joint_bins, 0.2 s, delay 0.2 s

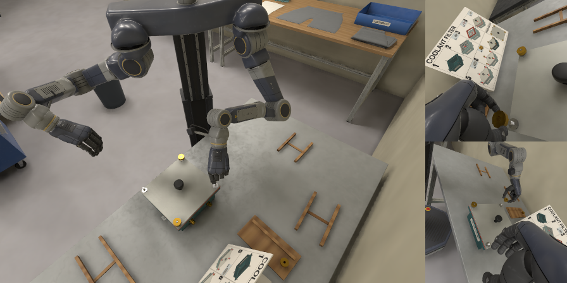R joints 107 70 -69 95 110 -109 -80, 267 -436 322, 0 -1 -100, 26 97 -1, 40, tips 15 19 124, 21 74 126, 4 74 125, -13 75 122, -28 76 109. L joints 26 33 -85 108 6 -83 50, 409 -19 171, 0 0 -100, -95 30 0, 13, tips 15 -27 124, 16 -65 125, 6 -45 62, -10 -43 56, -22 -42 51. Torso joints 754. Base. Camera 855 -88 916, -64 10 -76, 22 97 -5

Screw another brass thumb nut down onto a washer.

128 128 128 128 128 128 128 106 128 128 128 128 128 128 128 128 128 128 128 128 128 128 128 129 127 127 126 127 130 128 0 128 128 128 128 128 128 128 128 128 128 128 128 128 128 128 128 128 128 128
